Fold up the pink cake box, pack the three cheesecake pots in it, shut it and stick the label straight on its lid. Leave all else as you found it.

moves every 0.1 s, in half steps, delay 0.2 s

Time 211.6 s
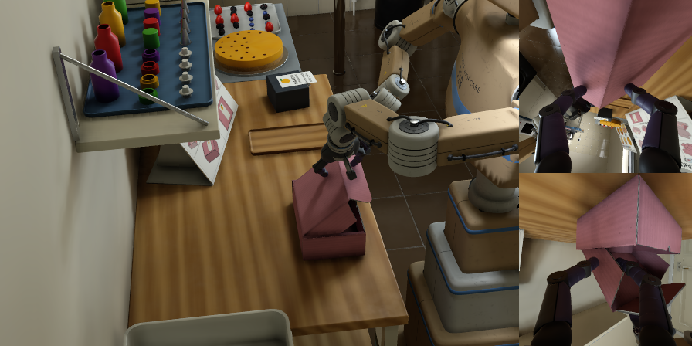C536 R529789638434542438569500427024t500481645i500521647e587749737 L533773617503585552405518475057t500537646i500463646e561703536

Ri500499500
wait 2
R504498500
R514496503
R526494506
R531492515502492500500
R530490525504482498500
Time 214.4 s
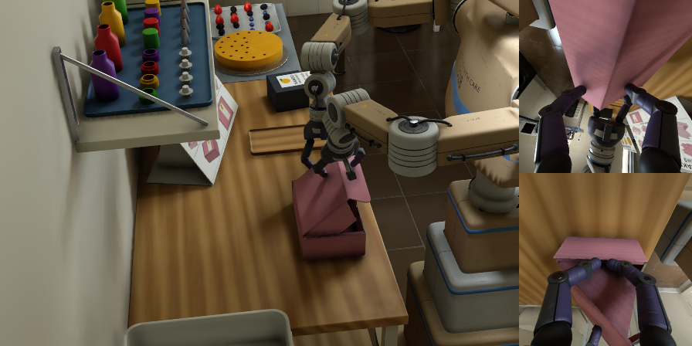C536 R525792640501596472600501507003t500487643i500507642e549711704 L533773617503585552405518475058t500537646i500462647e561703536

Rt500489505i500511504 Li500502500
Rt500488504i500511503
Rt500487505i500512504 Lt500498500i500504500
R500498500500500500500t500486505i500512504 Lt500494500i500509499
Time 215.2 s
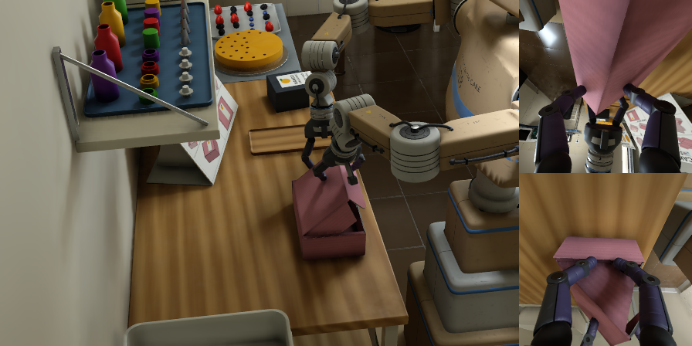C536 R525791640501596472600501507025t500478647i500520647e549711705 L532776617495586551404510474055t500535646i500463646e562705534

Rt500494501i500504501 Lt500495499i500506499
Rt500495501i500503501 L500502498500500504500t500497500i500504500
Rt500497501i500502501 L494510498501498508500t500498500i500503500
Rt500498501i500501501 L490516499501498508500t500499500i500502500
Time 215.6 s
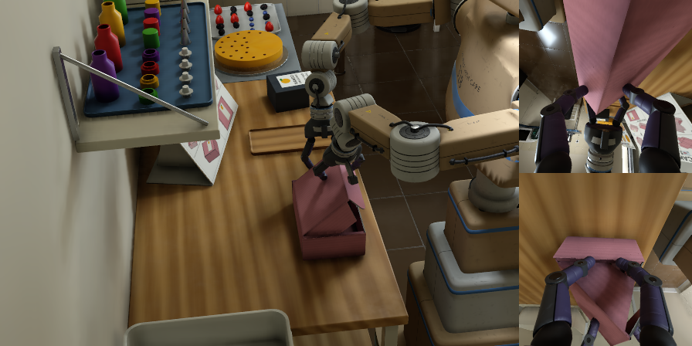C536 R525791640501596472600501507031t500475647i500523647e549711705 L532776617495586551404510474052t500534646i500466646e562705534

Rt500499500 L488518499t500501500
Rt500501500i500500501 L490514497i500503500
Ri500499500 L494508498i500503500
Rt500502500 Lt500501500
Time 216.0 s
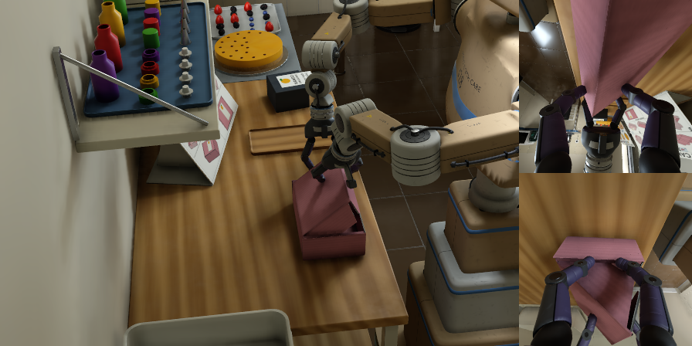C536 R526791640501596472600501507031t500475648i500523647e549711705 L530778617491585552404506474053t500533646i500463646e562707534

Rt500503499i500498500
Ri500497500
Rt500504499 L504508500499498512500
Rt500503499i500496499 L512518501498498524500
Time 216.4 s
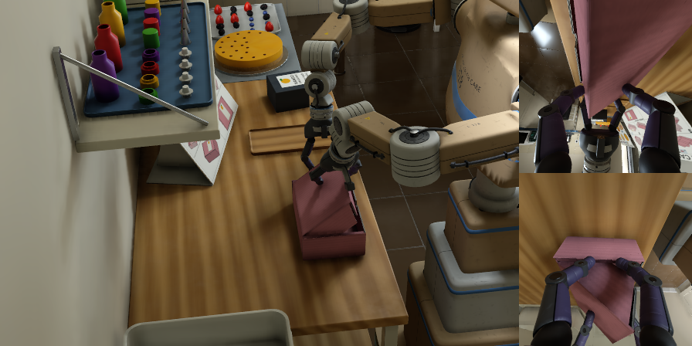C536 R525791640501596472600501507031t500476647i500523647e549711705 L529779617491585552404506474056t500534646i500461646e562707534

Ri500496499 L516526499498500530500i500505500
L518530499497500534500
R502502498i500497500 L516532499499500536500
Ri500496500 L514530501499498534500t500499500i500506500
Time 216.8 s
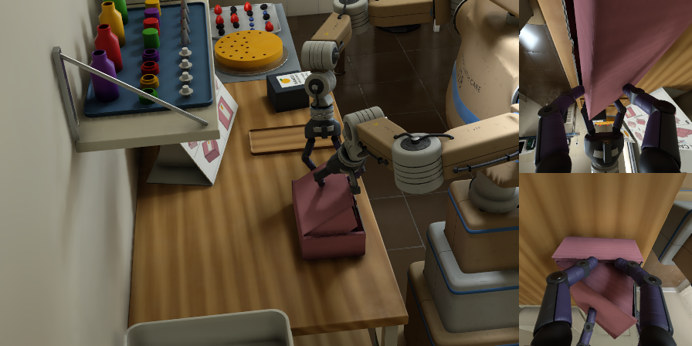C536 R526792640502596472600500507024t500480646i500521646e549711704 L531782617479584551404492473057t500534646i500461647e563710531

L510520499498498522500t500498500i500507499
L504508498
Li500506500
hold
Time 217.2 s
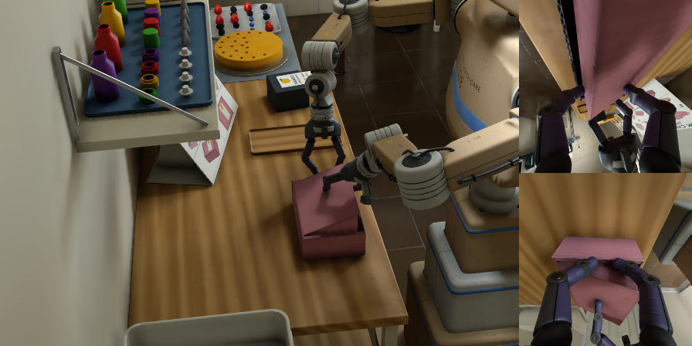C536 R526792640502596472600500507022t500480646i500519646e549711704 L533788617461578550408471474057t500535646i500461647e565717529

Ri500499501 Lt500498500i500505500
L504500500500500498500t500499500i500502500
Rt500500501 L508498501501498492500t500501500i500500499
Ri500500501 L512500501501498482500t500502500i500498500
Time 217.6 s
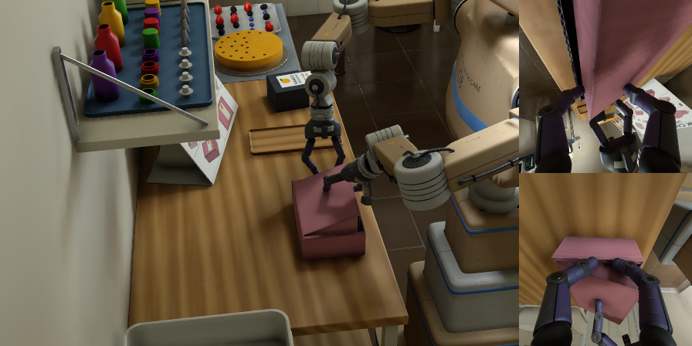C536 R526792640502596472600500507021t500480646i500518646e549711704 L534788617461577550408470474057t500535646i500461647e565717529

L514506501502500476500t500503500i500497500
Rt500499500 L514512499500500472500t500502500
L510516499500500470500i500499500
Ri500501500 L508516499502500472500t500498500
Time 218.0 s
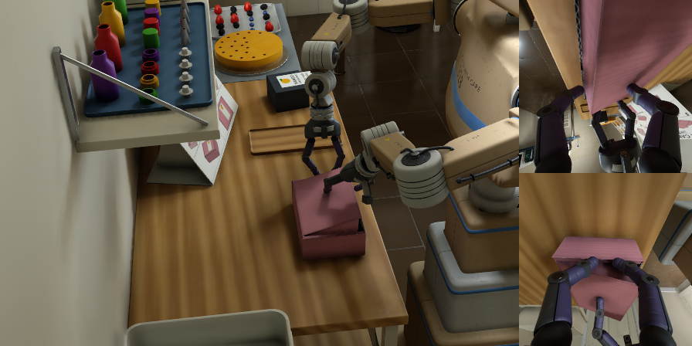C536 R526791640502596472600500507021t500481646i500518647e549711704 L536789617471581550405483473066t500542646i500459646e564717529

L506514499502500476500
Rt500499500 L504510498501500484500
Lt500496500
hold
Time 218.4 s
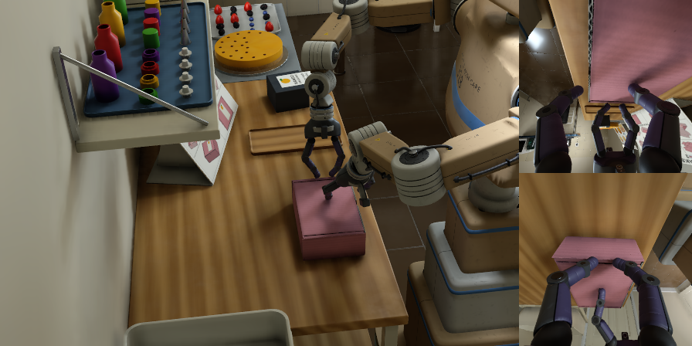C536 R526792640502596472600500507022t500481646i500519646e549711704 L537792617486585551404500473068t500543646i500458646e564717532

hold
R505488508t500497501i500503501 L504486496t500491500i500508500
R510474519496506498500i500504501 L503472488t500488500i500512500
R527472534481520488500t500498500i500503500 L487464467506504500500t500488500i500512500
R548480548466534479500t500500499i500501500 L473468442512508503500t500488500i500512500e519480439
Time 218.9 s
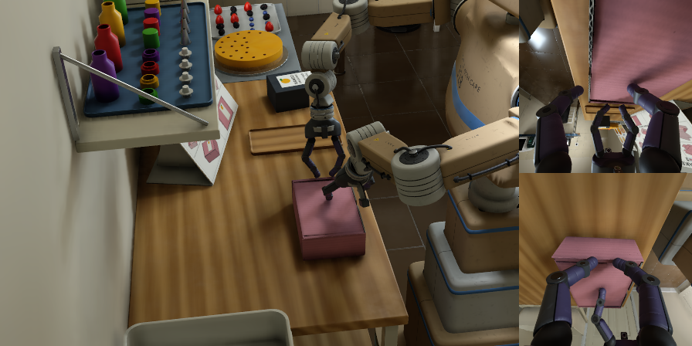C536 R526791640502596472600500507023t500479646i500519647e549711705 L537791617487585551404501473063t500539646i500459646e564716531

R558486555458544474500i500499500 L460472422518510503500t500489500i500512500
R560490553454548472500t500501500i500499500 L455476414520512506500t500495500i500510500
R562492553452548470500 L455478412520512506500t500497500i500505500
R562492555452546470500 L459480418518510505500t500498499i500502499
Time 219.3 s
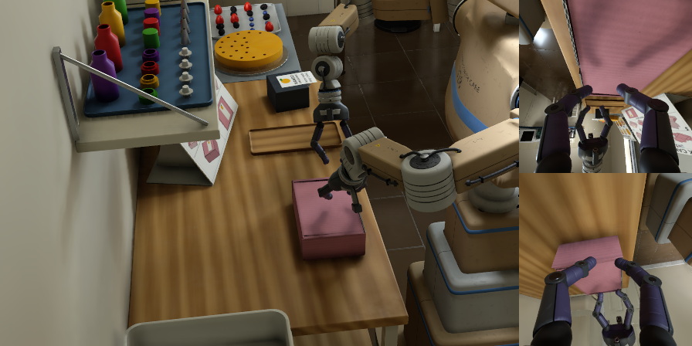C536 R534786649504588452598487485027t500478646i500522647e559716728 L531785606488580558403502477033t500523646i500474647e568712520

R555492565452548470500 L469486437514508503500t500492498i500508497
R542494576454548472500 L481490460508506503500t500498499i500504499
R523496590456544474500 L492494481t500496499i500508498
R506498603458542474500 L499498494502500500500t500504502i500497502
